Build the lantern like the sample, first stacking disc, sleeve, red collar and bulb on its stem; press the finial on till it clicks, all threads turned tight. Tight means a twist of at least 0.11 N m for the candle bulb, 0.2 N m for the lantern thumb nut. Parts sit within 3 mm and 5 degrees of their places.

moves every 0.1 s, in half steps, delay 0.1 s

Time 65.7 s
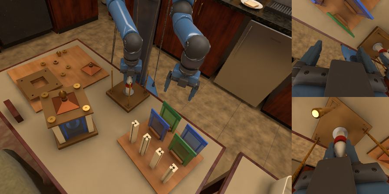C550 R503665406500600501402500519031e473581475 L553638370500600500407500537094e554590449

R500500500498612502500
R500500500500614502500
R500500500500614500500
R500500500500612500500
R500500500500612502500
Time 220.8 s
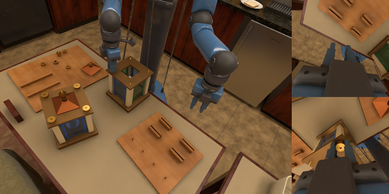C550 R482645405501600501480499598023e476593484 L571638353500600500407500538028e573590432

R498500500500612502500
R498500500502614502500
R498500500502614502500
R498500500502612502500
R500498500502588502500
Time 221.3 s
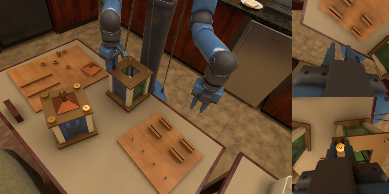C550 R482645405501600500576499565023e476593484 L571638353500600500407500538028e573590432

R500498500502542502500
hold
hold
R498498500500500500511
hold
hold
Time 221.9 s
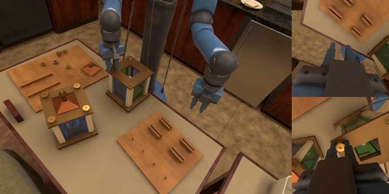C550 R482645405501600501587499549023e476593484 L571638353500600500407500538028e573590432

hold
R500500500502492500500
R500500500500452500500
R500500502500410500500
R502500502500390498500
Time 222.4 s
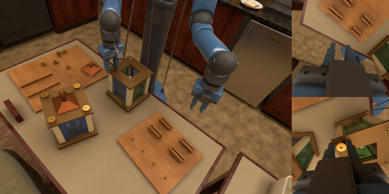C550 R482644405500600501565499576034e476593484 L571638353500600500407500538028e573590432

R502500500500388498500
R500500500500388498500
R500500500500386500500
R500500500498386498500
R500498500498388498500
